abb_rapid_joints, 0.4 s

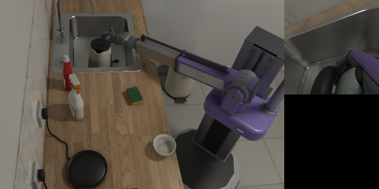R joints 90 79 251 -12 -27 94, 67 -909 850, 52 -63 -57, -84 -48 -24, 34, tips 15 22 121, 20 71 123, 4 72 123, -13 88 119, -29 87 105. Torso joints 617. Camera 1216 102 2245, -55 -30 -78, -60 79 11
MoveAbsJ [89.6,79.2,251.3,-12.1,-26.7,94.2], vmax, fine, tool0;
g_MoveTo 34.5;
Set_thumb [14.7,21.6,121.5];
Set_index [20.3,70.5,123.4];
Set_middle [4.1,71.5,122.5];
Set_ring [-12.7,87.9,119.3];
Set_little [-28.6,87.2,105.0];
Set_torso [617.3];

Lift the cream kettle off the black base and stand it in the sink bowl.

MoveAbsJ [89.7,79.2,251.1,-12.0,-26.7,94.1], vmax, fine, tool0;
g_MoveTo 45.8;
Set_thumb [14.9,16.6,122.2];
Set_index [20.9,77.4,122.7];
Set_middle [4.2,77.4,123.2];
Set_ring [-12.6,89.7,119.3];
Set_little [-28.3,89.0,104.3];
